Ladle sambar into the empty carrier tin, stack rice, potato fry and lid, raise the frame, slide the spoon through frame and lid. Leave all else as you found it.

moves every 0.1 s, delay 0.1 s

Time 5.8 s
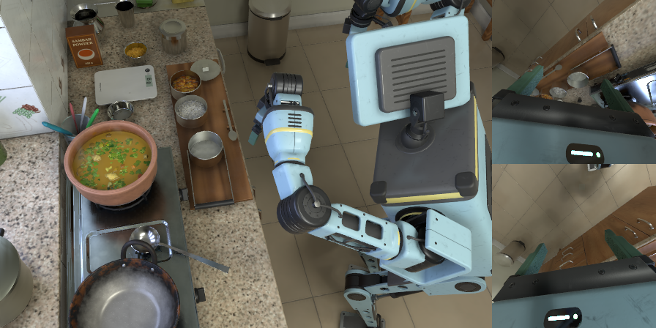C555 R593772548500600500475500403110e665732572 L520772469481596520434502425110e539741385

L458519477499520517500e493526468
L459520474497520518500e495526468
L460520471495520519500e497527468
L461521468493520521500e499530467
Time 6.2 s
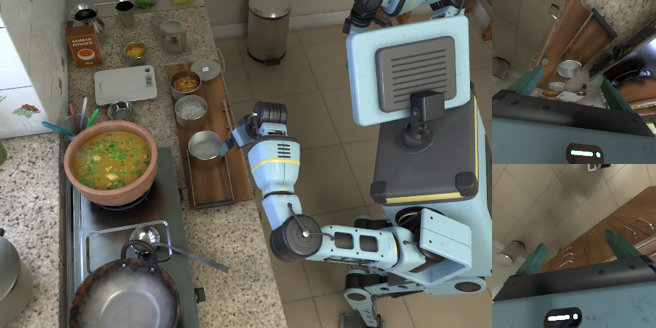C555 R593772548501600500475500403110e665732572 L502781460465590528417484447110e536752372

L463520466491520522500e502530465
Re499500500 L466520463488520522500e505528465
L469518461486520522500e508526466
L473518461483519523500e511527465
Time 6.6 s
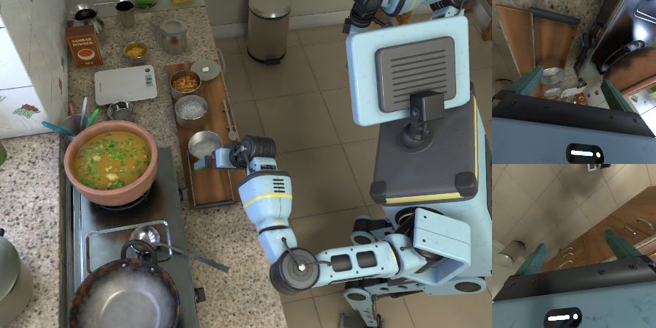C555 R593772548501600500475500403110e664732572 L484790444444577531417448481110e537767354

L477517460481519523500e514525465
L482515460479518522500e516523467
L485513459477517522500e518521468
L489512461475516522500e519519470
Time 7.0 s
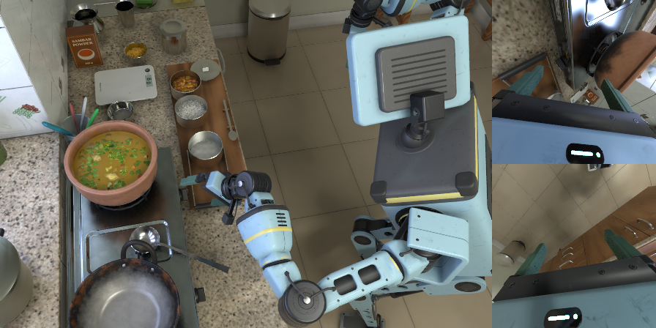C555 R593772548501600500475500403110e665732572 L475796429430565529436424515110e541775343

L493511463474515521500e521518471
L497508465473515519500e521514474
L500506467473514518500e522510475
L503505470473513517500e522508477
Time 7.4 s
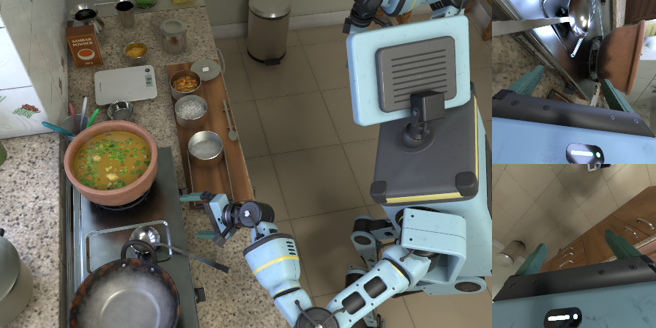C555 R593772548501600500475500403110e664732572 L471801411416548525475424560110e552784327

L505504473473512516500e522507479
L506504476474510515500e521504480
L507503478475509514500e520502482
L508501482477509512500e518503486
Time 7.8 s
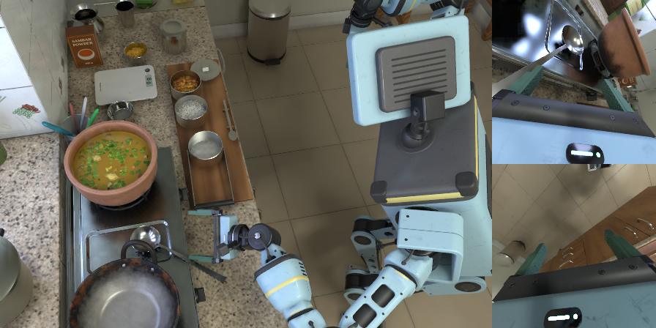C555 R593772548501600500475500403110e664732572 L472802401410537524501447585110e558785320

L509500485479508510500e518502486
L509501487481507509500e516500488
L508500489483506508500e513499491
L507501492486505507500
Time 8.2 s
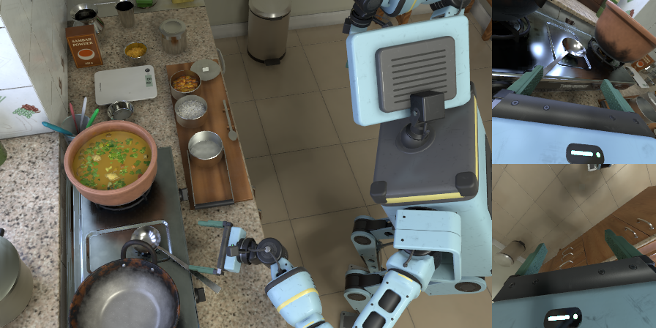C555 R593772548501600500475500403110e664732572 L476803394407528525519478596110e566786314

L506500494488504506500
L504501495491503504500
L503500497495502502500
L502500499497501501500
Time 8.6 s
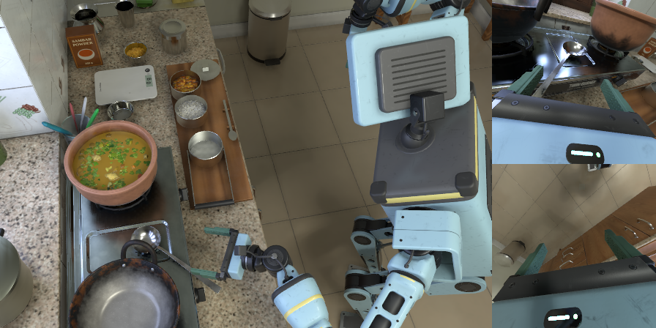C555 R593772548501600500475500403110e664732572 L478803391406524526526497597110e569785311

hold
hold
L493501494500505500481
L486502488500510499460
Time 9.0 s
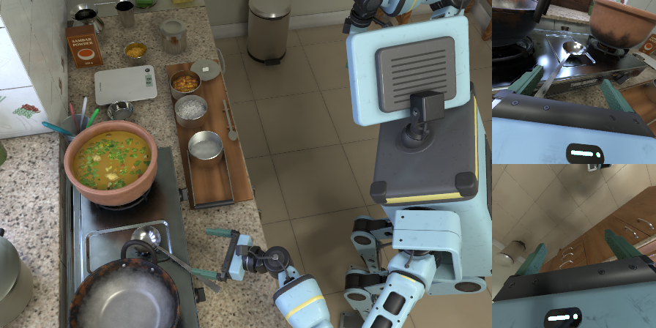C555 R593772548501600500475500403110e664732572 L479803391406524526527500596110e570785311

L481503483500514498460
L480503482500516498460
L482502483500514499470
L485501485500512499500
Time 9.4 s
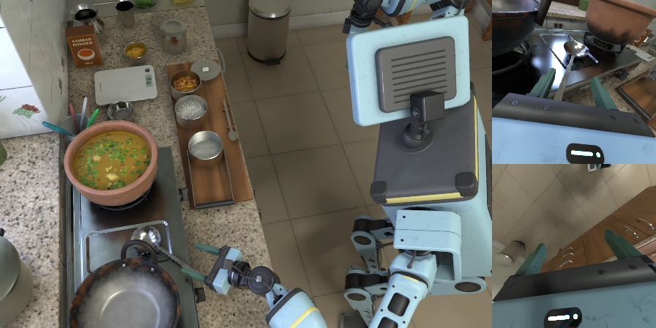C555 R593772548501600500475500403110e664732572 L471804385413526543544500590060e574782308

L491500491500508500500
L496498496
hold
hold
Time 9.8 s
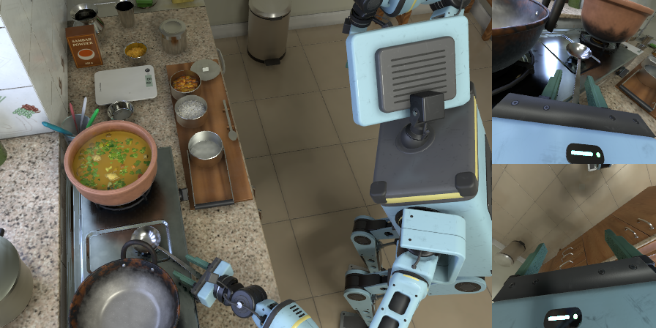C555 R593772548501600500475500403110e664732572 L467804381419526553555500584044e574779308

L510502501498499498486
L518504501497498496500
L515509500498498497500
L507514501499499498500
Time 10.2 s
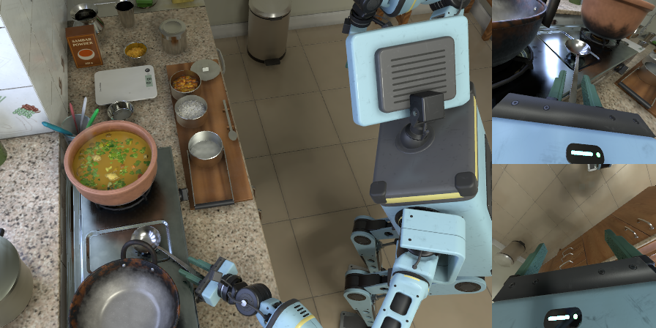C555 R593772548501600500475500403110e664732572 L470805381419529551554500584030e576779307

L501517502
L498516502
L498511501
L500512500500500498470
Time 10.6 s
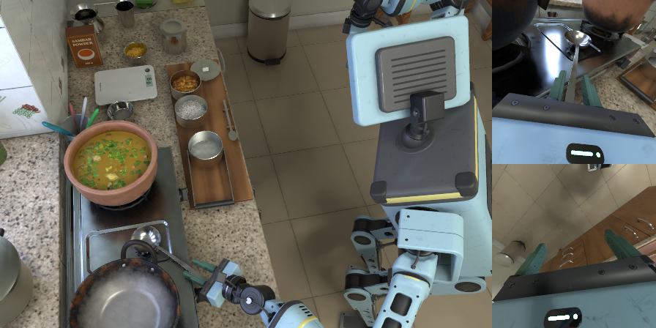C555 R594772548500600500475500403110e664732572 L472809382419529550553501585030e576781307

hold
hold
hold
hold
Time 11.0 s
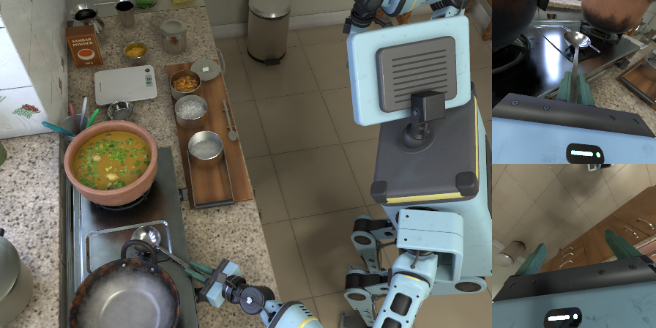C555 R594772548500600500475500403110e664732572 L472809382419528551553501585012e576781307

hold
L500506500499499498500
L501501501499499499500
L502500503500498499500
L503500506500495499500
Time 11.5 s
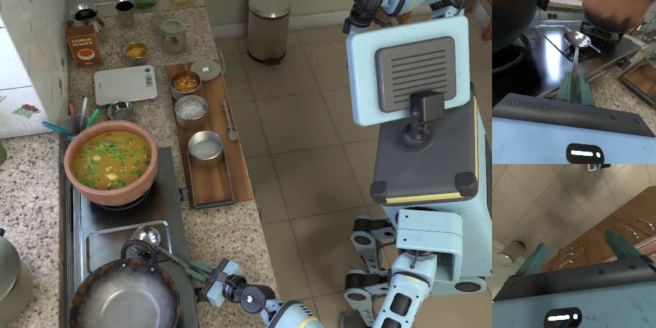C555 R593772548501600500475500403110e664732572 L472809382418529549552502585012e576781307

L505500510500492500500
L505500512500490500500
L505499513500489500500
L504499513500489501500
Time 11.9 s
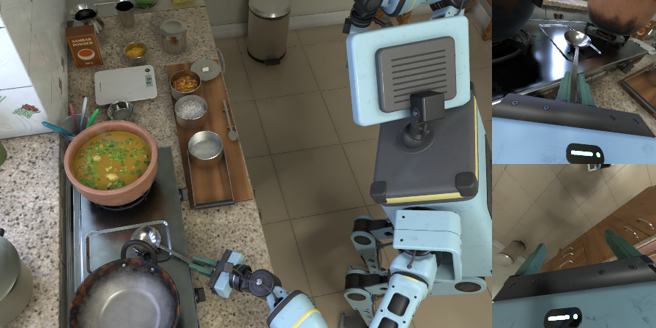C555 R593772548501600500475500403110e664732572 L474809387412530536539501592012e573783309

L503499511500491501500
L502499508500494501517
L501499504500497500500
L501500501
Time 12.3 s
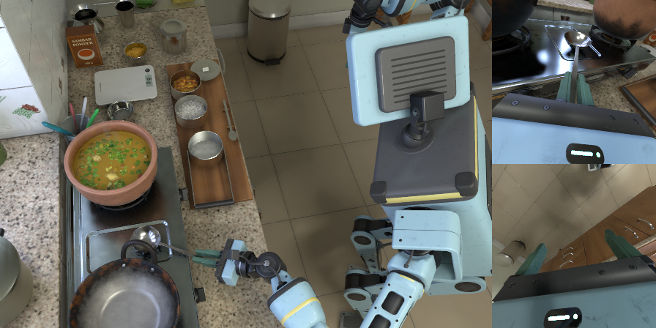C555 R593772548501600500475500403110e664732572 L475809390408529527529501596027e569786312

hold
hold
hold
L499506500501500502500
L499511500502500503500
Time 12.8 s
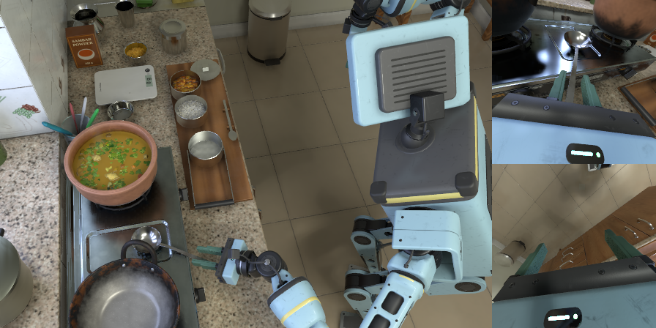C555 R593772548501600500475500403110e664732572 L475809390408529527529501596029e569786312

L500514501502500504500
L500512501501500504500
L500508500
L499503500
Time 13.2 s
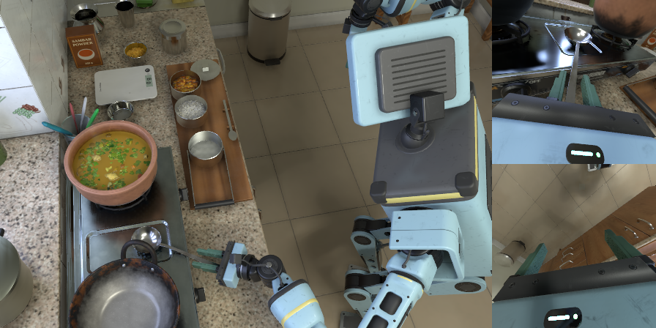C555 R593772548501600500475500403110e664732572 L475814390407524528529500596029e569789312

L500501500
L500501500500500500471
hold
hold
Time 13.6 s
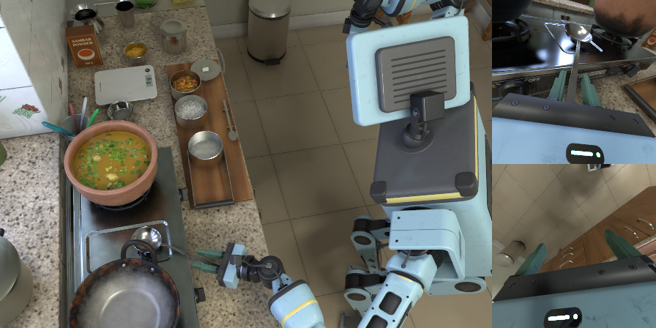C555 R593772548501600500475500403110e664732572 L475815390407523528529501596028e569789312

hold
hold
hold
R495502504502504503491 L500488500
R489504509504509507476 L500475500
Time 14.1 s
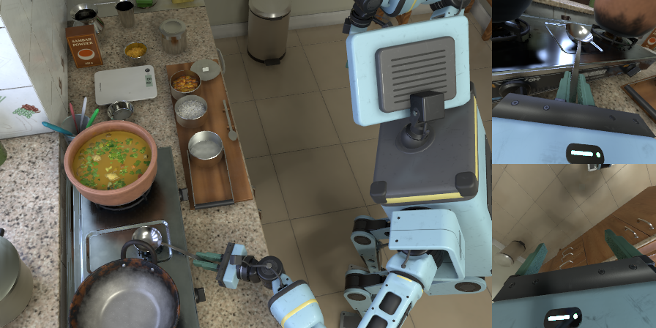C555 R593772548501600500475500403110e664732572 L475815390407523528529501596014e569789312

R484505513506513511500 L500463501500499499500
R481506516508516513483 L501456502500498497500e497482499
R480506517509517514500 L502448503500497496500
R479506517509517514484 L502443503499497496500
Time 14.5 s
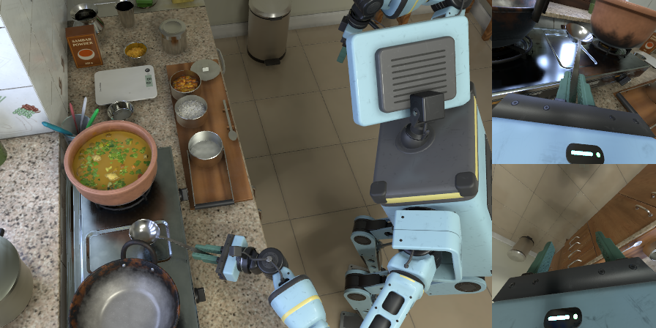C555 R587774553488599510458504410072e666733572 L475801391407526527528500596014e569784312

R479506517509517514500 L502442504499498495500
R480506518509517514484 L500441505499498495500
R480505518508517514500 L495444513499497495500
R481505517508517514491 L489449523499496494500e464476531
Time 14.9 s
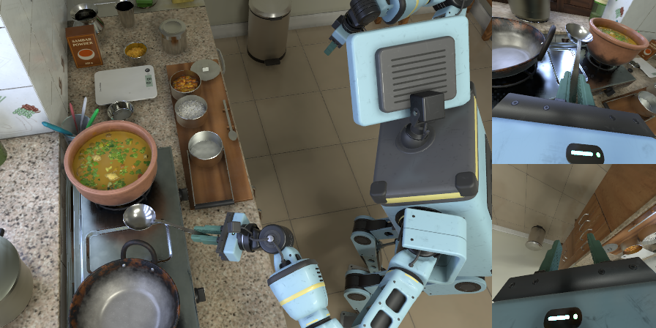C555 R579777561474592529435505424042e666731571 L476776392409534523524500597014e564776315

R484505515507514512500 L481462533499497493500
R488504511506510509500 L475475540499497494500
R493502506503506505500 L472487544499498494500
L472492545499498495500
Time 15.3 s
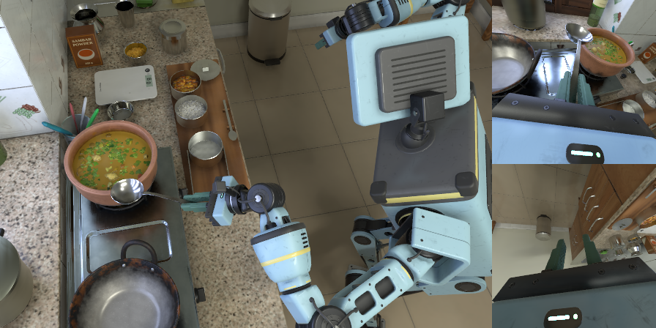C555 R572779568467583545420501440033e663727569 L469760405412544517519500598014e548767332

L472493545499498495500
L471494545499498495500
L471494545499497495500
L471496542499497494500
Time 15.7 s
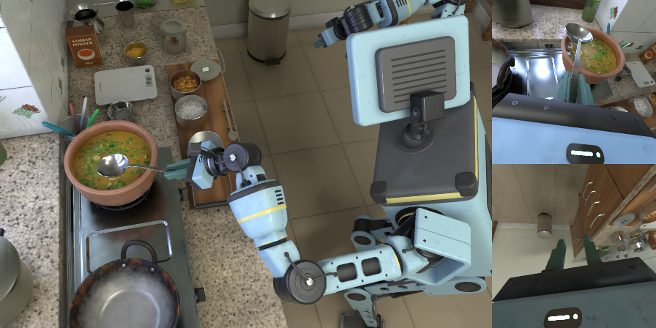C555 R571779568467582546419500442033e662726568 L458756425416552514517500599014e537761356

L477500531499498489500
L485505519499499485500
L492506508499500486500
L496507502499500489500
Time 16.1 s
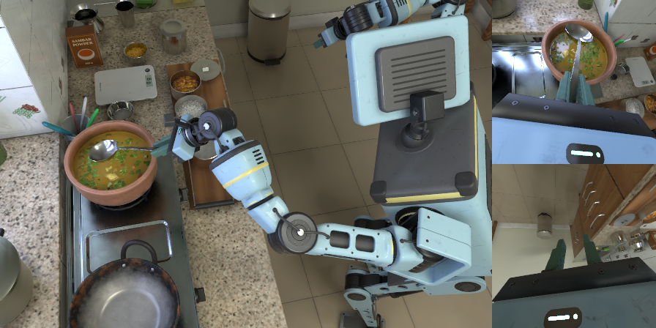C555 R571779568467582546419500441033e662726568 L449757440428569510514500599014e535753385

L498504499499499494500
hold
L499500499500500501500
hold
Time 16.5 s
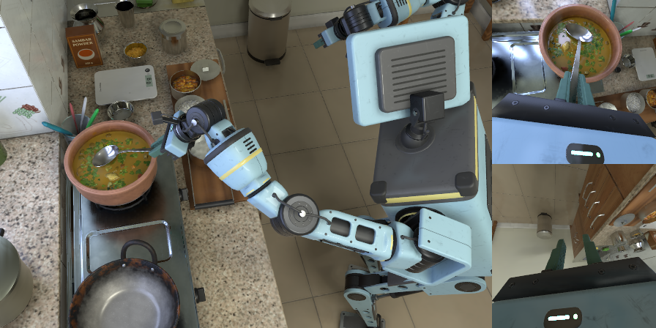C555 R571779568467582546419500441033e662726569 L448758440434574509514500599014e536751389

L500500500
L500500501501500500500
L500499501505499499500
L499501500508497497500
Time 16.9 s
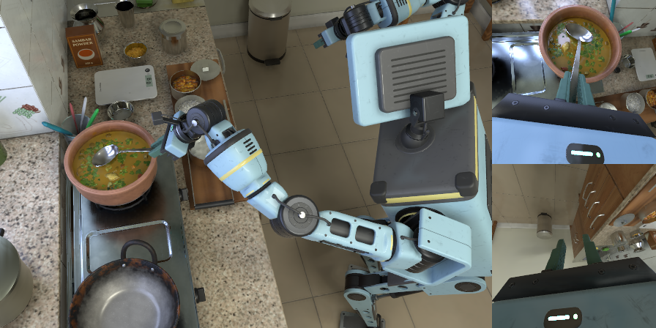C555 R571779568467582546419500441033e662726569 L448758440434574510514500599014e536752389

L499511499508497498500
L500521501505499499500
L500523500
L500519500501500500500
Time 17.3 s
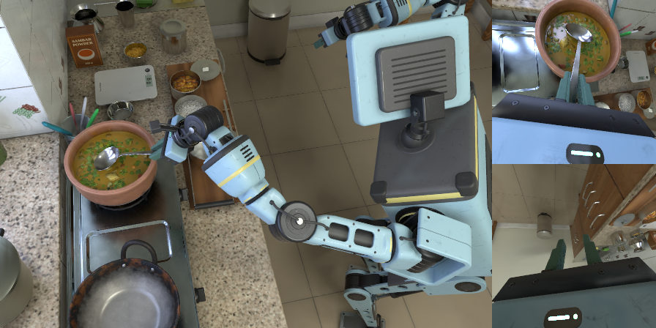C555 R572779568466582546419500441033e662726569 L448763440436575515510489599014e535755386

L500517500
L500515500
L500509500500500499500
L500503499500500500500
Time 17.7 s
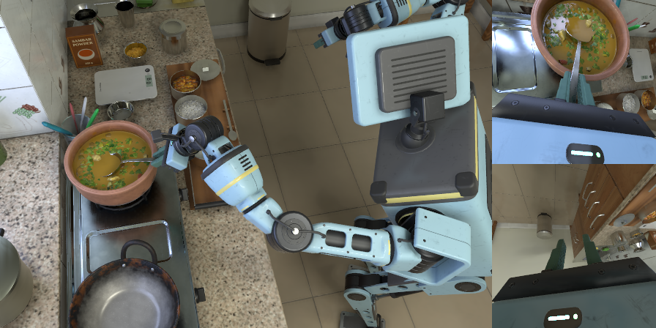C555 R572779568466582546419500441033e662726569 L448770440436575516510488599014e533760382

L503500500500500505500e500502487
L505500499501500511500
L507499499502500517500
L507499499502500520500
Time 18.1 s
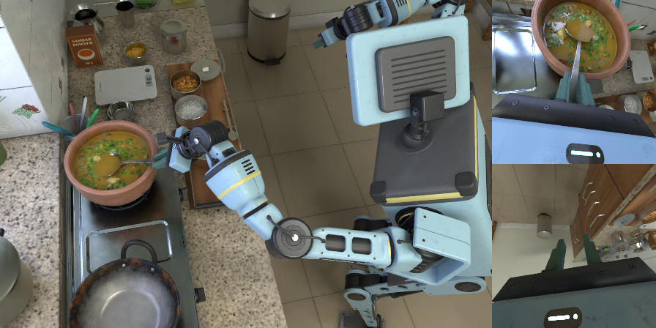C555 R571779568467582546419500441033e662726569 L449771440430570516511489599014e533762377

L505500500502501520500
L503498501502501518500
L502492500501500512500
L503487501501500507500
